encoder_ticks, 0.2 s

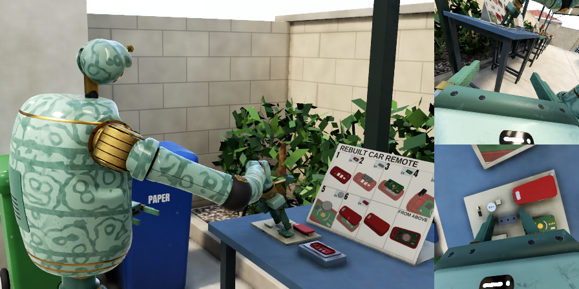R joints 69 22 -73 74 66 -85 -99, 640 -140 905, 48 -3 -88, -7 -100 0, 52. L joints -18 42 -1 84 -57 76 -143, 334 304 834, 51 -86 -7, -86 -51 -1, 110. Torso joints 353. Base. Camera -300 -1354 1476, 48 85 -20, 87 -49 1
2837,2300,1216,2893,2795,1080,926,52,1842,2523,2033,3006,1395,2909,425,110,353,0,0,2048

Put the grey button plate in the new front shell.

2835,2301,1215,2893,2792,1084,925,52,1842,2523,2032,3006,1395,2909,424,110,353,0,0,2048
